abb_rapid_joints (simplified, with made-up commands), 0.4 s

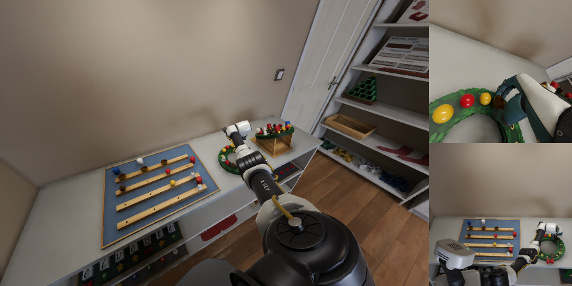R joints 49 38 31 10 -51 21, 520 -682 865, -3 -2 -100, 67 -74 -1, 27, tips 15 24 124, 25 65 125, 6 67 125, -10 43 56, -22 42 51. Torso joints 360. Base. Camera 69 -60 1473, 58 -53 -62, -66 -75 2
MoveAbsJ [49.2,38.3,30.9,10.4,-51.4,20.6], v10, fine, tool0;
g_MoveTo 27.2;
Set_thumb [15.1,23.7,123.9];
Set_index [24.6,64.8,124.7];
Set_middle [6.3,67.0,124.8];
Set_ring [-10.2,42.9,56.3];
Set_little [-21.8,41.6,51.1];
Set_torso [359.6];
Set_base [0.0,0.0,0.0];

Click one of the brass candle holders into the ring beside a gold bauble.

MoveAbsJ [47.7,38.5,33.2,10.9,-52.7,21.3], v30, fine, tool0;
g_MoveTo 12.3;
Set_thumb [19.1,62.6,107.8];
Set_index [21.3,46.6,118.0];
Set_middle [5.4,47.5,116.2];
Set_ring [-10.6,42.5,55.8];
Set_little [-21.1,40.8,51.7];
Set_base [0.1,-0.2,0.0];
